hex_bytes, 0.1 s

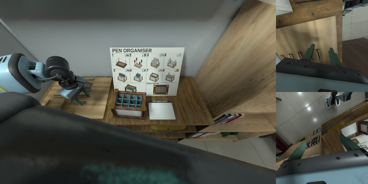R 366 182 56, 0 100 0, -97 0 26, 110. L -293 437 276, 0 100 -1, -40 0 -92, 48. Base. Head 15 53. Camera 542, 0 80 60, 100 0 0

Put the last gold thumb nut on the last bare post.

80080080080080080000075088784A7F47EB71E909800800800800800
